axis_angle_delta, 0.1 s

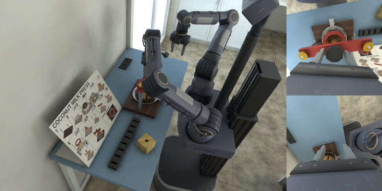R 257 -282 269, -1 0 -100, -95 31 1, 59. L 402 -79 241, 0 0 -100, 37 93 1, 65. Base. Camera 303 865 1005, 9 -69 -72, -98 -19 7

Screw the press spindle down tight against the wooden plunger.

right position: 0.0 0.0 0.0
left position: 0.0 0.0 0.0; rotation: -0.01 -0.01 1.00 27.0
base: 0.0 0.0 0.0
